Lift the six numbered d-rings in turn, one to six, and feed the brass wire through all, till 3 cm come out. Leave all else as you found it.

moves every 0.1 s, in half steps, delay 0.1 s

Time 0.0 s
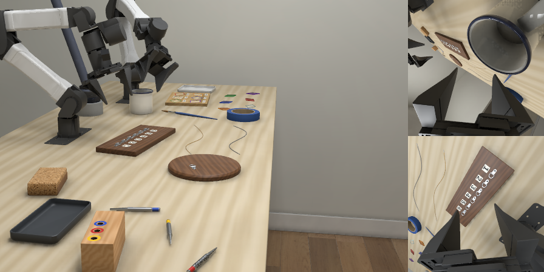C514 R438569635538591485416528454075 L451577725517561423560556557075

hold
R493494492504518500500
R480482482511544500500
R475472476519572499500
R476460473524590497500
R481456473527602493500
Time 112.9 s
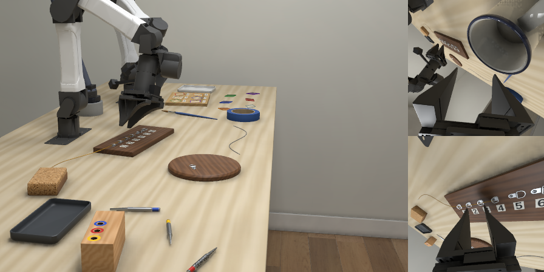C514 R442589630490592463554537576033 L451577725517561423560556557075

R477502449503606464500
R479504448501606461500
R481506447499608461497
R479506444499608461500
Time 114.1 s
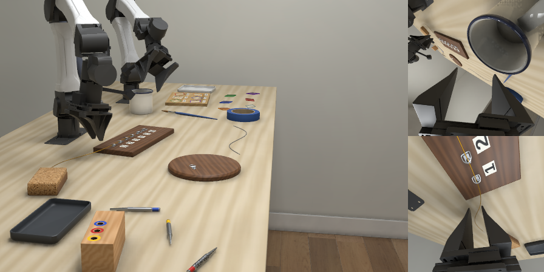C514 R424591599487598483579500438024 L451577725517561423560556557075

R475534459502574480500
R483532474504554483500
R491530489505538487500
hold
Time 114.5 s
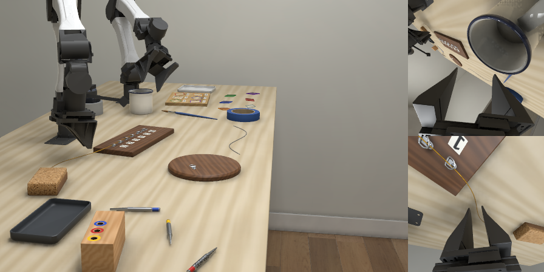C514 R419594593489599487553495416024 L451577725517561423560556557075

R503520501
hold
hold
R500520494500506496500
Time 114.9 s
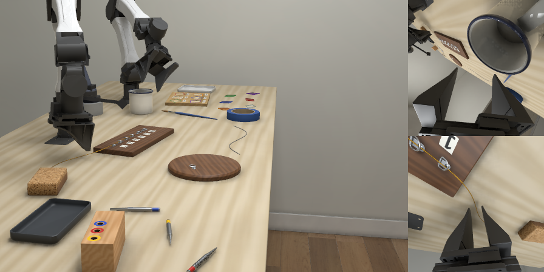C514 R418595592490599488548494413024 L451577725517561423560556557075

R493524488
R489532489500504496500
R489538494
R494540502503500497500
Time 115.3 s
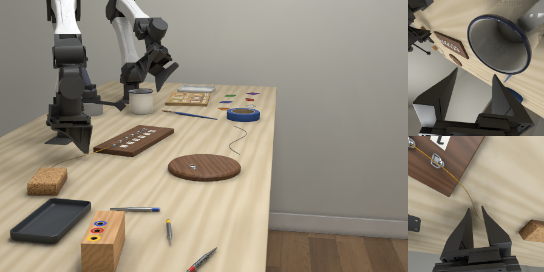C514 R417597591490599487546493411024 L451577725517561423560556557075

R497538508
R497532508504498500500
R494526507
R493522505503498503500
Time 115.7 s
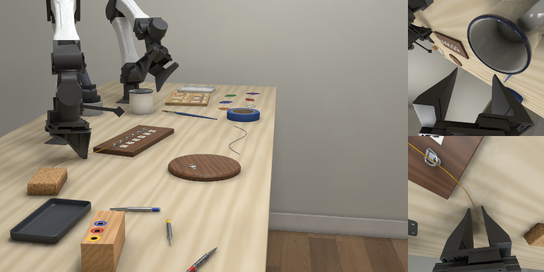C514 R416600591490599488546494411024 L451577725517561423560556557075

hold
R494518507503498501476
hold
R495518504503500501500
hold
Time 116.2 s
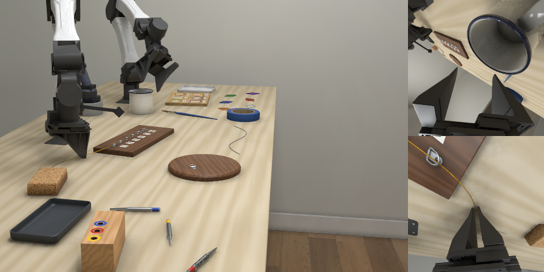C514 R415601592489599489546495412000 L451577725517561423560556557075

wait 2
R508506519504500498500
R517494532505502496500
R523492540505500496500
R526490548505498496500
R525490550505496496500
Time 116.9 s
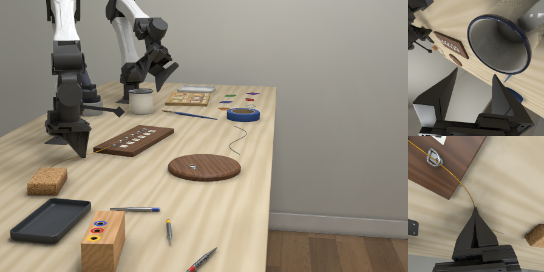C514 R416601592490599489546495412000 L451577725517561423560556557075

R521492546505496496500
R517496541504496498500
R514498535
R509500529503498501500
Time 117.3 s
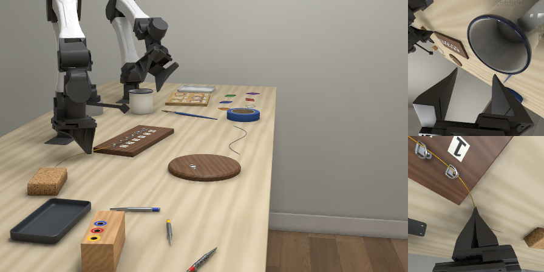C514 R419599597490599488549495413000 L451577725517561423560556557075

hold
hold
hold
R493498514503506501500
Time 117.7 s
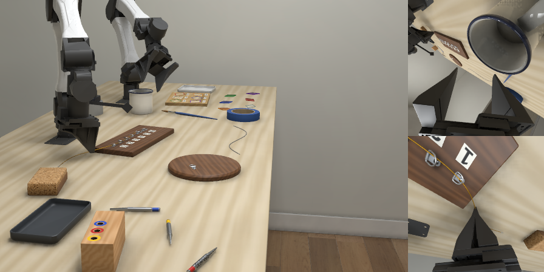C514 R421599599490599489551495414000 L451577725517561423560556557075

R489498515503510501500
R485498517503512501500
R485498517502512499500
R486498519
hold
